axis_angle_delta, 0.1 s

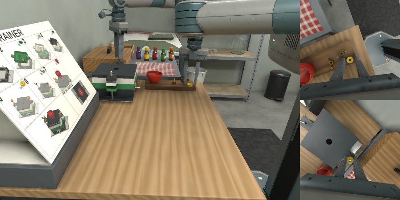R 740 -304 138, 0 0 -100, 51 -86 0, 26. L 384 -231 40, 0 0 -100, -97 24 0, 38. Base. Camera 583 792 406, 0 -91 -42, -100 -1 3

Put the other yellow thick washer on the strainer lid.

right position: 0.0 0.0 -1.2; gripper: 1.6
left position: 0.0 -0.1 -0.6; rotation: -0.19 0.08 0.98 0.5; gripper: 2.9
